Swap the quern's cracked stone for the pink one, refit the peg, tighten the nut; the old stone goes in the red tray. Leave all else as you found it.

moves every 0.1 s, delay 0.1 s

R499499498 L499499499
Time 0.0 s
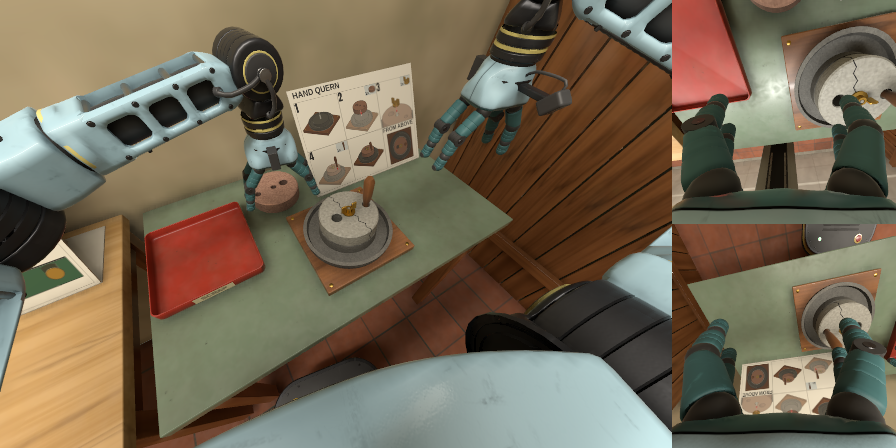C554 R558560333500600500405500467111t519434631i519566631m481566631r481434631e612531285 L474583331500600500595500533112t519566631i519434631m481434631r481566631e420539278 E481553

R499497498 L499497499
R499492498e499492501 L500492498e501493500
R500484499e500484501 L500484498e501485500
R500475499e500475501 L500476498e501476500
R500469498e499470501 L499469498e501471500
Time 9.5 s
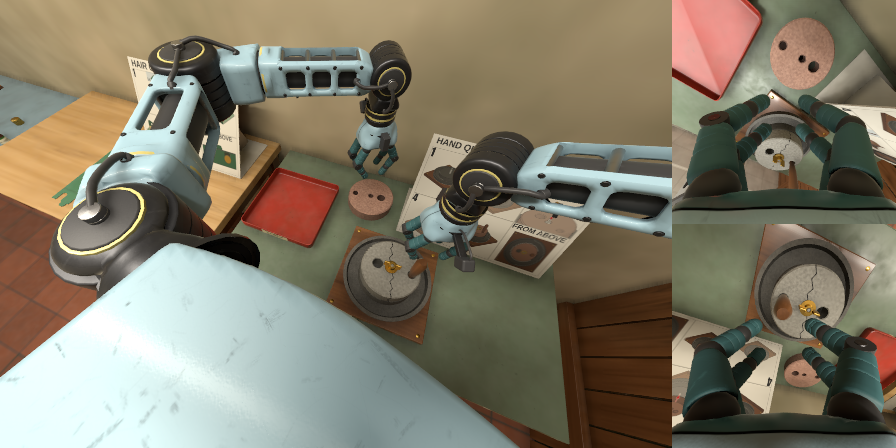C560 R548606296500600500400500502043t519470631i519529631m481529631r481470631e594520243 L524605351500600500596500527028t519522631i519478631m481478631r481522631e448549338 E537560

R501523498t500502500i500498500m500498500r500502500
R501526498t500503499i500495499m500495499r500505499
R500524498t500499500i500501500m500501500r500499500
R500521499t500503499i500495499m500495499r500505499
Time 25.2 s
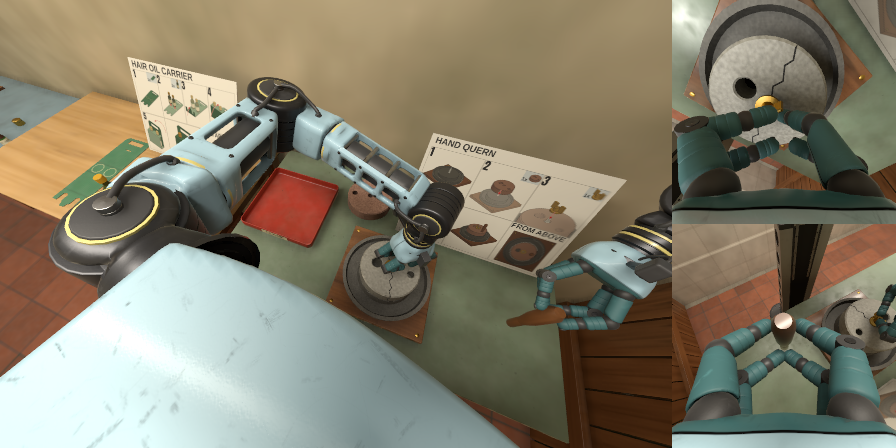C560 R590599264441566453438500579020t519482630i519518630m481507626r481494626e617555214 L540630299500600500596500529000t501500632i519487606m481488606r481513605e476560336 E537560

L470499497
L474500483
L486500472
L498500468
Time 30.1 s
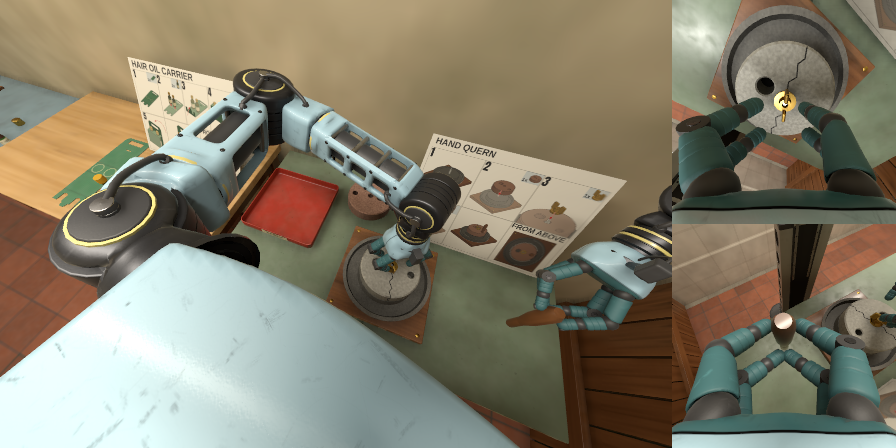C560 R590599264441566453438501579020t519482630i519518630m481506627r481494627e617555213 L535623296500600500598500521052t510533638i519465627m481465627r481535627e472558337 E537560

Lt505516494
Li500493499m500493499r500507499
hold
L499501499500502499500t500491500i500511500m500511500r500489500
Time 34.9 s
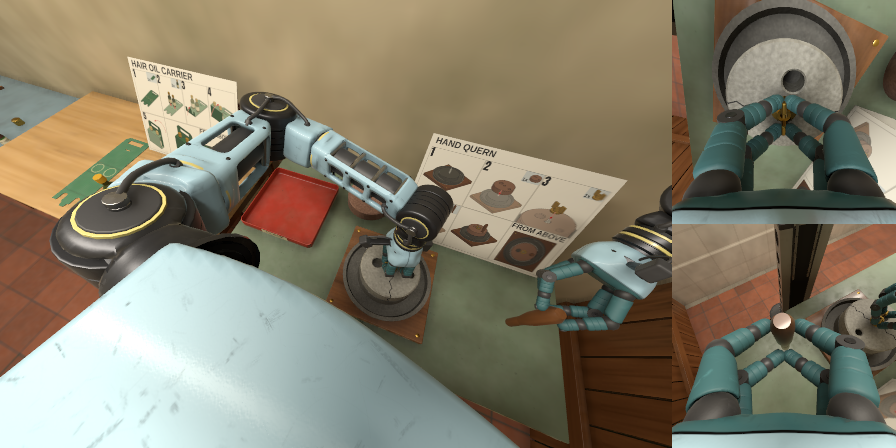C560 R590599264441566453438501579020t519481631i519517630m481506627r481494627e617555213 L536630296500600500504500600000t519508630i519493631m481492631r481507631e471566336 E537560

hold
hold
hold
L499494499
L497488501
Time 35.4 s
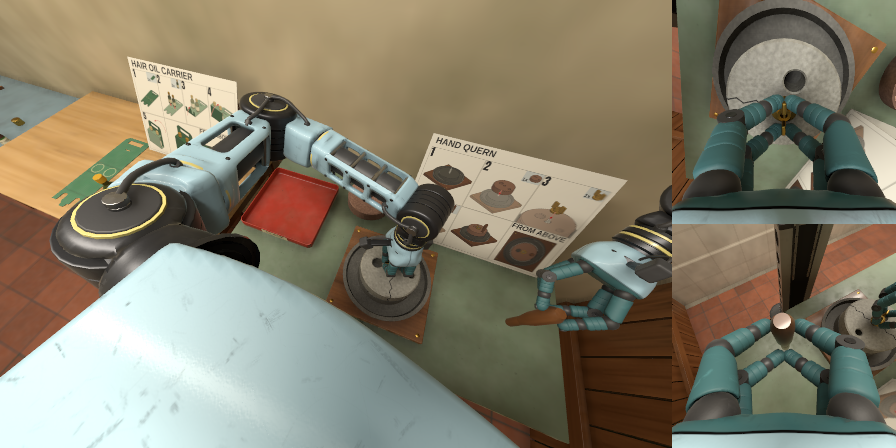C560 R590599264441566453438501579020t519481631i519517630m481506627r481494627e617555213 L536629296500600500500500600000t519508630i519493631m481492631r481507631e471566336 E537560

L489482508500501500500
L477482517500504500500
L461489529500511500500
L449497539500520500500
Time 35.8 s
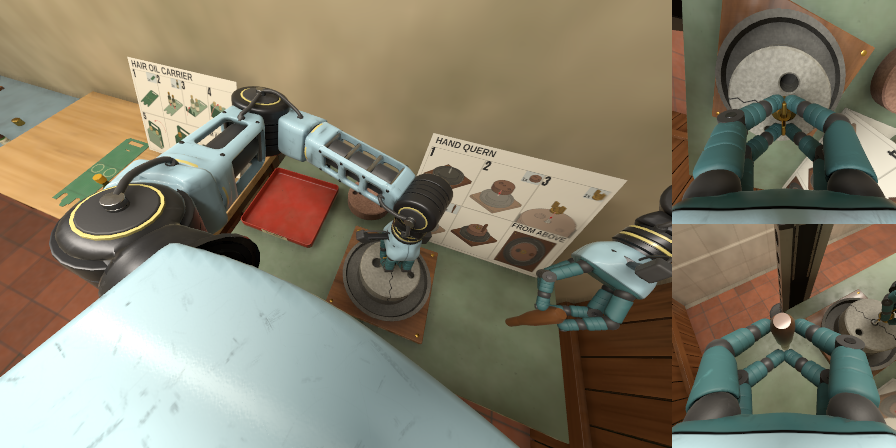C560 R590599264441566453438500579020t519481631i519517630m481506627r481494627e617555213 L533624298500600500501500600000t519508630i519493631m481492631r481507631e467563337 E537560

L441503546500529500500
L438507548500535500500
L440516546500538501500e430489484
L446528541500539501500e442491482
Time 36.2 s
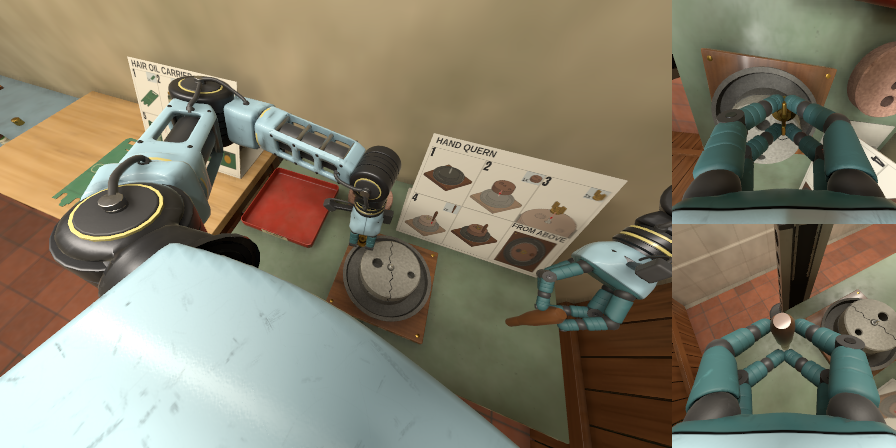C560 R590599264441566453438501579020t519481631i519517630m481506627r481494627e617555213 L515624313501600500530500596000t519508630i519493631m481492631r481507631e443559337 E537560

L460545530500540501500
L475558518500539500500
L487561508501536500500
L495555502501532500500
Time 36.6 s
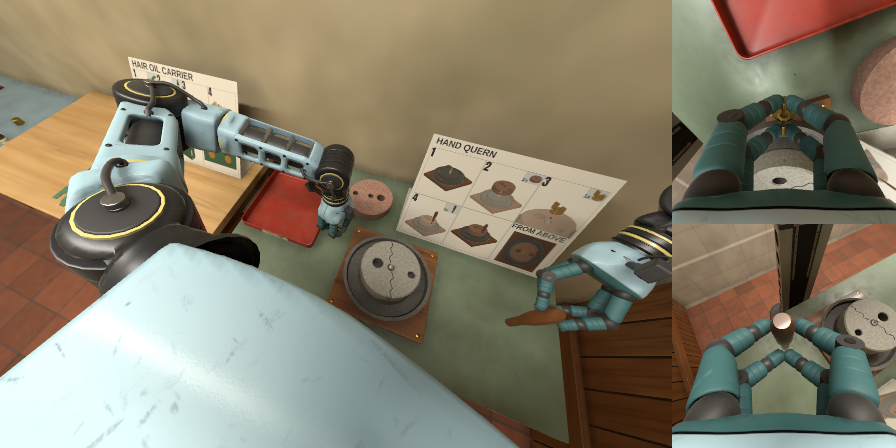C560 R590599264441566454438501579020t519481631i519517630m481506627r481494627e618555214 L501637325501600499569500572000t519508630i519493631m481492631r481507631e428559332 E537560

L498541499501522500500
L499528498501513500500
L500518498
L500512499
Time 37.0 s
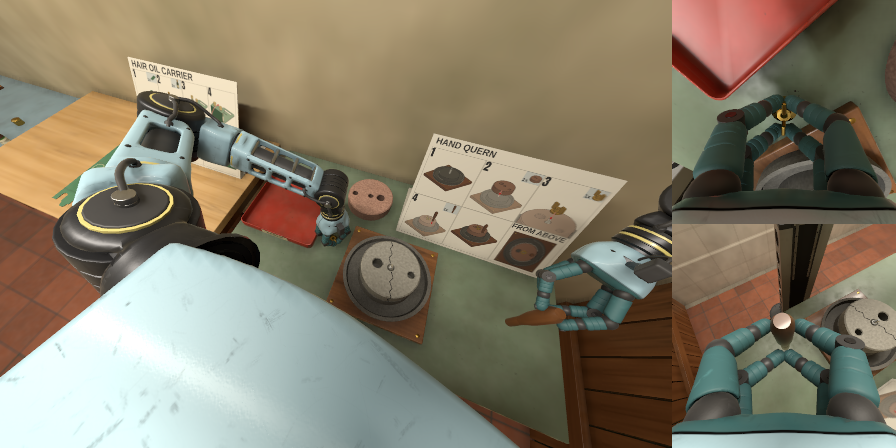C560 R590599264441566453438501579020t519481631i519517630m481506627r481494627e617555213 L499653325500600499587501549000t519508630i519493631m481492631r481507631e431564332 E537560

L500507499
hold
hold
hold
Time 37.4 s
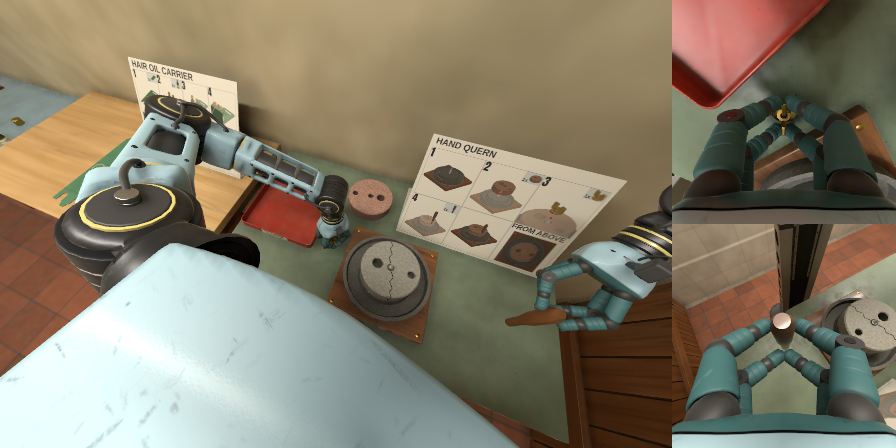C560 R590599264441566453438501579020t519481631i519517630m481506627r481494627e617555213 L499657325500600499588500548000t519508630i519493631m481492631r481507631e432565333 E537560

Lt500493497i500512494m500513494r500488494
Lt500499500i500499500m500499500r500499500
Lt500502500i500498500m500498500r500502500
Lt500504500i500496500m500496500r500504500
Lt500506500i500494500m500494500r500507500
Lt500507500r500507499
Lt500503501r500504500
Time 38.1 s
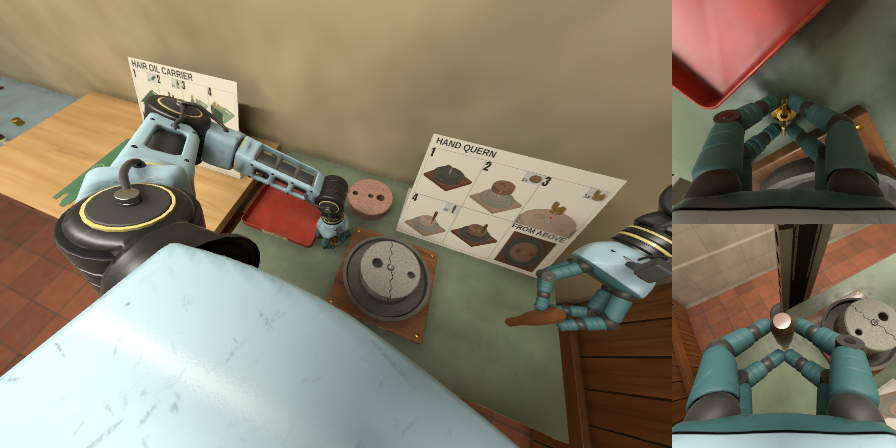C560 R590599264441566453438501579020t519481631i519517630m481506627r481494627e617555213 L499657325500600500588500548005t519511630i519489631m481489631r481510631e432565333 E537560

Lm500499500
Lt500504500i500495500m500496500r500504500
Lt500504500r500504500
L500495499
L500488499
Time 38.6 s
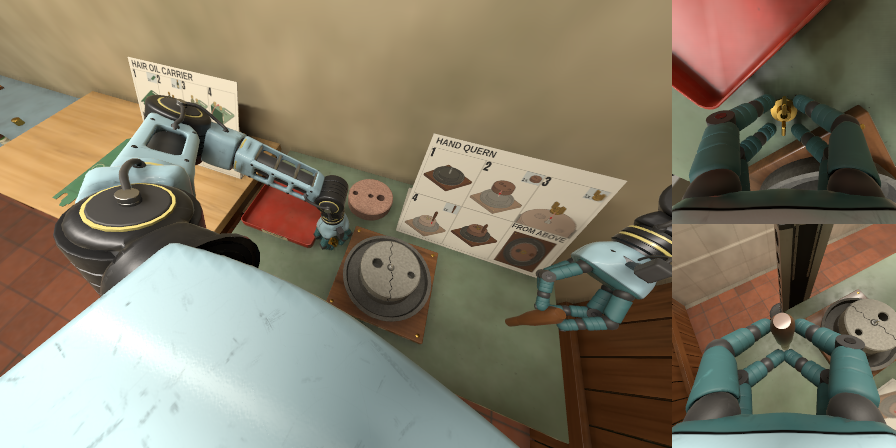C560 R590599264441566453438501579020t519481631i519517630m481506627r481494627e617555213 L499657325500600500588500548017t519517631i519483631m481483631r481517631e432565332 E537560

L500474500500501500500t500504500i500496500m500496500r500504500
L499458499499502500500
L500442500496506499500t500510500i500490500m500490500r500510500
L500428500491512498500
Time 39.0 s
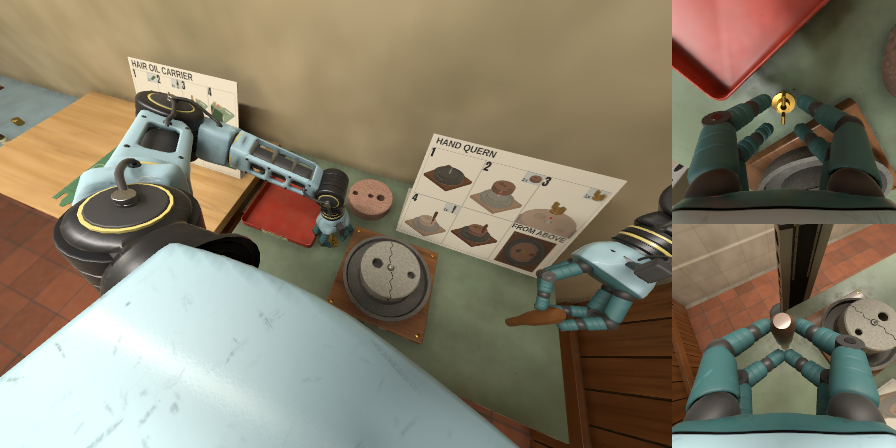C560 R590599264441566453438501579020t519481631i519517630m481506627r481494627e617555213 L499649325500600499588500547027t519522631i519479631m481479632r481521631e430563332 E537560

L509427493485519498500t500509500i500490500m500490500r500510500
L524437480480524499500t500509500i500490500m500490500r500510500e518482511
L541457466477527500500t500509500i500490500m500490500r500510500e546493520
Rt500513495i501483493 L555479456476528502500t500511500i500489500m500489500r500511500
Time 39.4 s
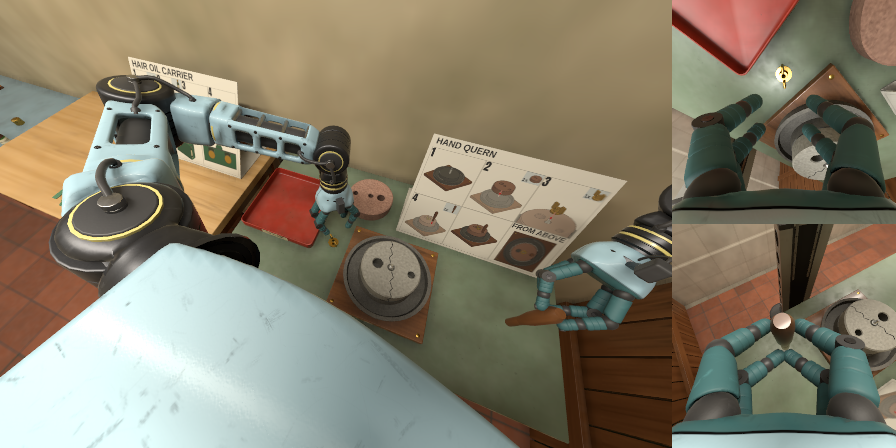C560 R590599264441566453438501579020t519481631i519517630m481506627r481494627e618555214 L502626323501599486595503530047t519532631i519468631m481469632r481531631e427556332 E537560

L563496449476528503500i500491500m500491500r500509500
L566505445476528505500t500511500i500489500m500488500r500512500
L564507446477527507500t500509500i500490500m500490500r500510500
L559507450478526508500t500512500i500488500m500487500r500512500
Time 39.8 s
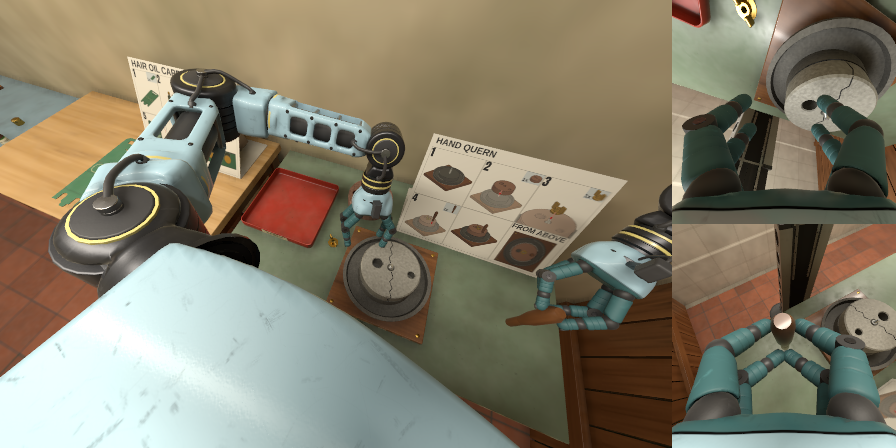C560 R590599264441566453438501579019t519481630i519517630m481506627r481494627e617555213 L521622307488591461599511496070t519543631i519457632m481458632r481542631e452559338 E537560

L548506458481523508500t500509500i500490500r500510500
L535504468486518506500t500511499i500488499m500488499r500512499
L521502479491512504500
Lt500505500r500506500
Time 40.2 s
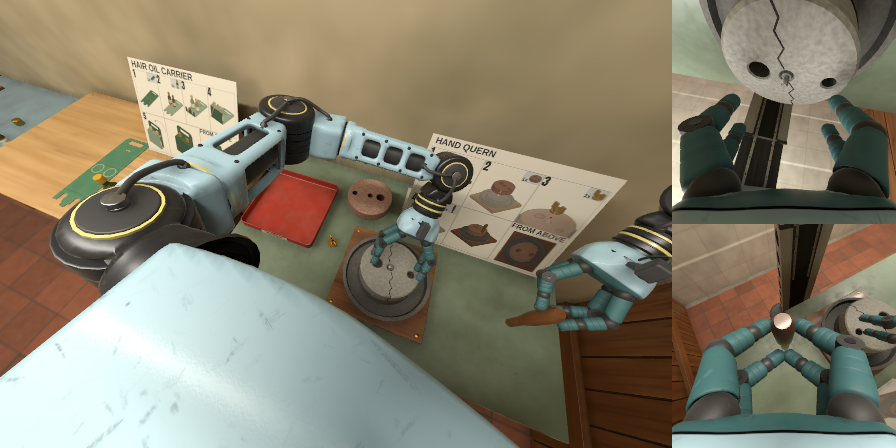C560 R590599264441566453438501579019t519481630i519517630m481506627r481494627e617555213 L536624294468579448593517468092t519555631i519446632m481446632r481553632e481566332 E537560

Li500497500r500503500
L500500499
hold
hold
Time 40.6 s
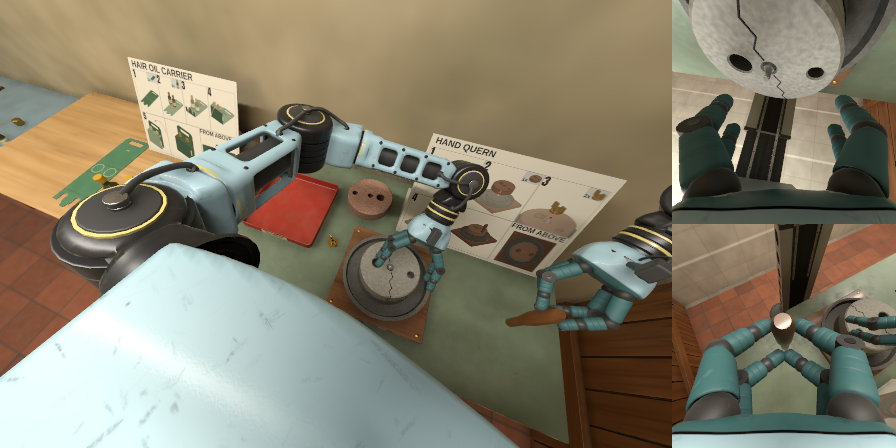C560 R590599264441566453438501579019t519481630i519517630m481506627r481494627e617555213 L540624290462575447590517460106t519561631i519439631m481440631r481561631e487567330 E537560

L499507500
L499513500
L498519500
L498521499t500499500i500502500m500502500r500498500
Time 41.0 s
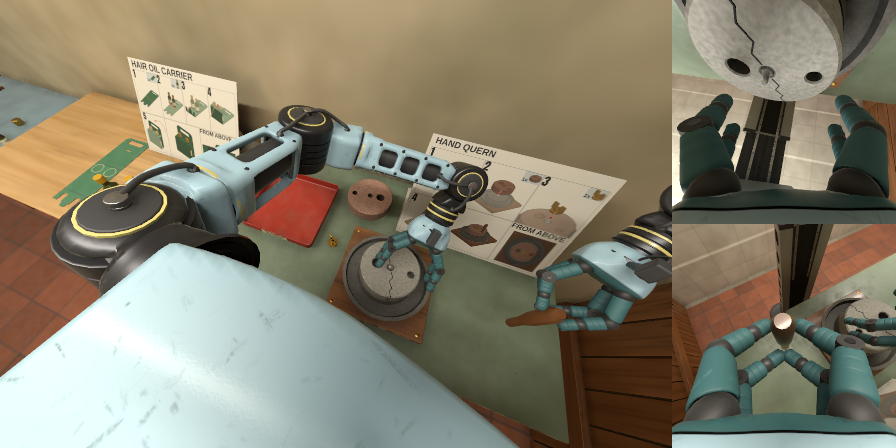C560 R590599264441566453438500579019t519481630i519517630m481506627r481494627e617555213 L541626290462576447590517460106t519561631i519439631m481439631r481561631e487568329 E537560

L498522499i500501500m500500501r500499500
L499522499m500501500
L499520500m500499500
L498517500t500495500i500506500m500505500r500494500
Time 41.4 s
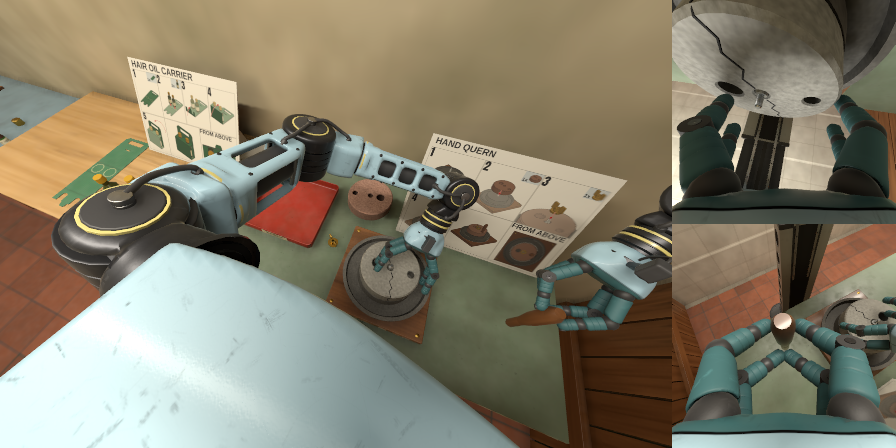C560 R590599264441566453438501579019t519481630i519517630m481506627r481494627e617555213 L540632290462575446590517460104t519560631i519440631m481440631r481560631e488571328 E537560

L496511501t500489500i500512500m500511500r500488500
L494506501t500489500m500511500r500488500
L494502502t500502500i500512500m500511500r500489500
Li500513501m500511500r500489500
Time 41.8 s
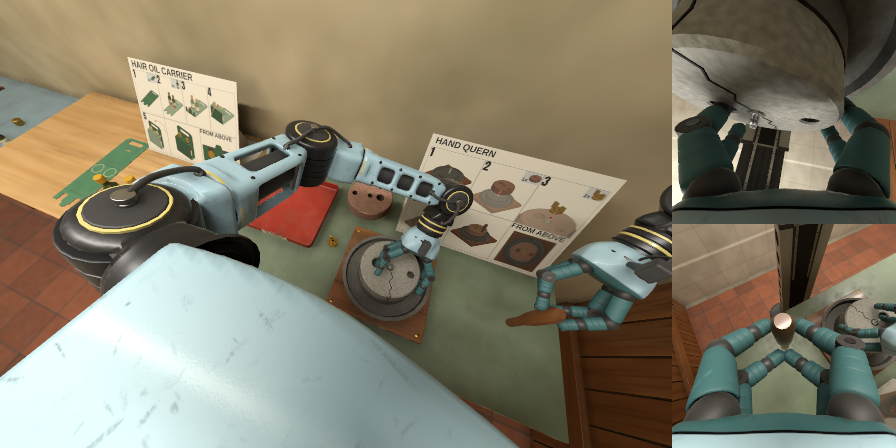C560 R590599264441566454438500579019t519481630i519517630m481506627r481494627e617555214 L540638290462576447590517460096t518557630i519445631m481448631r481551631e488573327 E537560

Li500514501m500511500r500501500
Li500514501m500511500
Li500502501m500511500
Lm500511499r500499500
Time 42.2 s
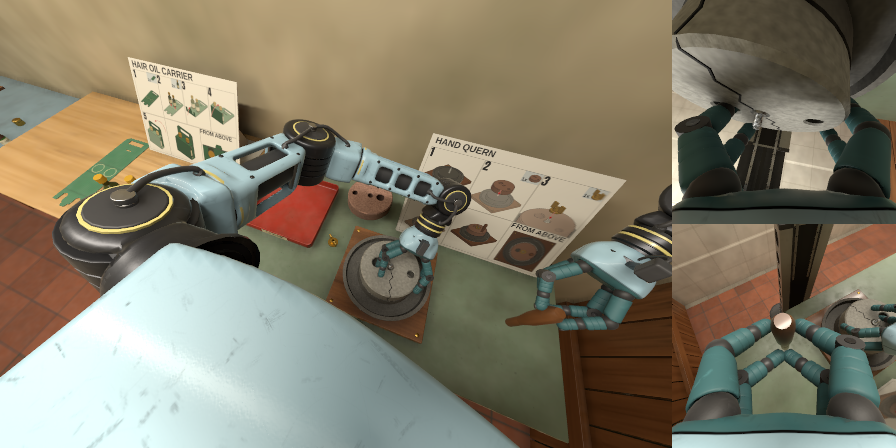C560 R590599264441566454438500579019t519481630i519517630m481506627r481494627e617555214 L539638291462576447590517461096t518562630i519450631m481460631r481551631e487573328 E537560

Lm500512499r500499500
Li500501500m500512500
Li500501500m500512500
Lt500491502i500510501m500506499r500489501
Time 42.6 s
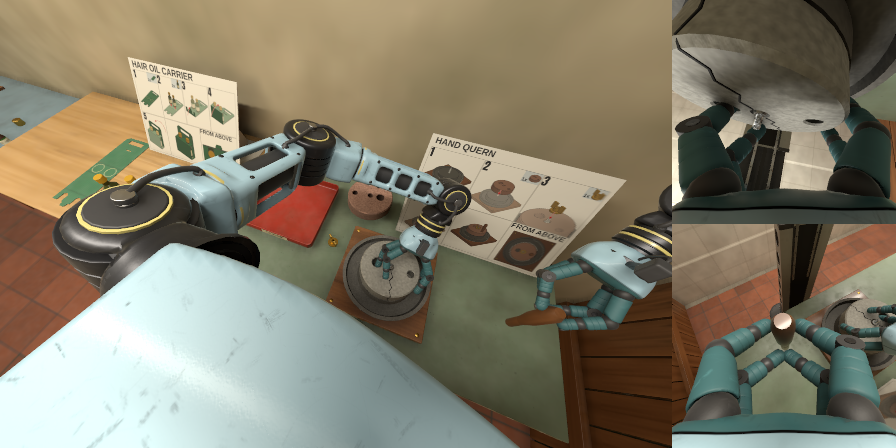C560 R590599264441566454438500579019t519481630i519517630m481506627r481494627e617555214 L539638291462576447590517461097t518562630i519449631m481472631r481552631e487573328 E537560

Lt500477503i500531499m500521492r500469499
Lt500464502i500548492m500535482r500451492
Lt500461500i500554487m500535480r500448488
L500501498t500464500i500556486m500522486r500452488
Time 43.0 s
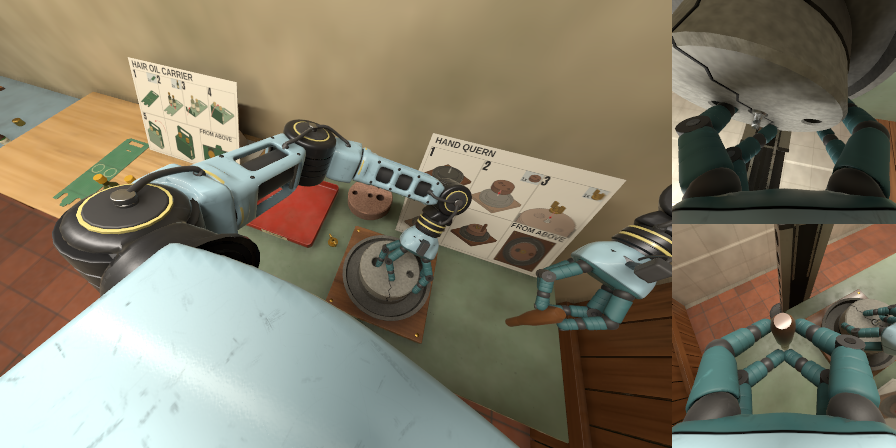C560 R590599264441566454438500579019t519481630i519517630m481506627r481494627e617555214 L539638291462576447590517461092t518557631i519449631m481491626r481546632e487573328 E537560

L503501497i500555488m500505498r500454488
L503501497t501468500m500496505r500456488
Lm500494507
Lm500497503
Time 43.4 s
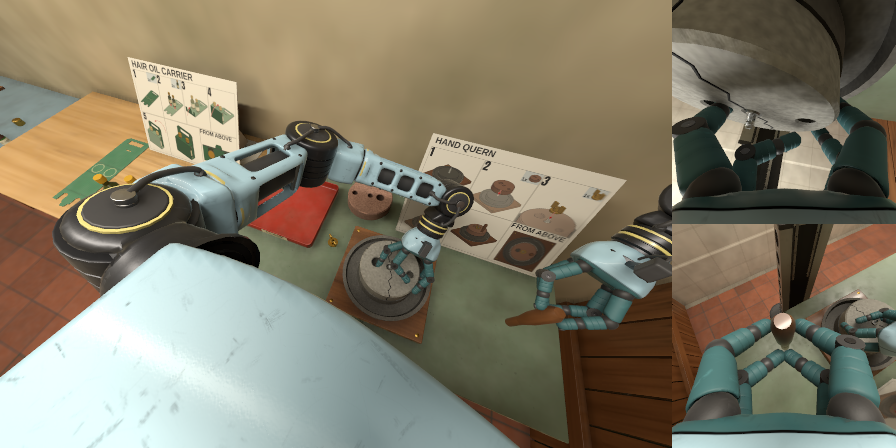C560 R590599264441566453438501579019t519481630i519517630m481506627r481494627e617555214 L541638290463576447591517461091t518551632i519444629m481510615r481540632e488573327 E537560

Lm500500499
hold
hold
L499497498503501501500
